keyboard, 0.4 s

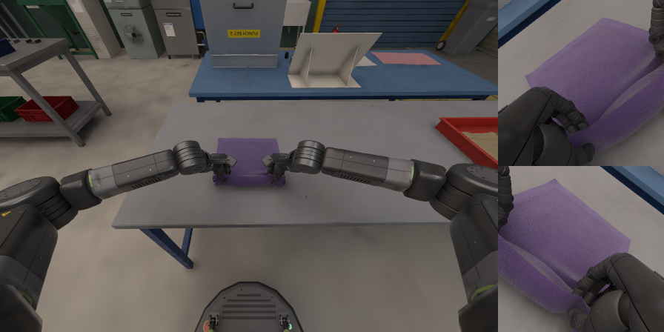R 87 523 398, -15 99 -8, -19 4 98, 12, tips 15 35 123, 21 61 125, 4 62 124, -12 58 122, -28 60 110. L -86 524 398, 16 99 -7, -19 -4 -98, 13, tips 16 -34 124, 21 -62 125, 4 -63 125, -13 -59 122, -28 -60 109. Base. Head 0 46. Camera 558, 0 76 65, 100 0 0

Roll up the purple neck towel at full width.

R> r2 k3 thumb 1 -2 1 index 0 1 1 middle 0 0 1 little 0 -1 0 L> a1 r2 k3 thumb 0 2 0 little 0 1 0
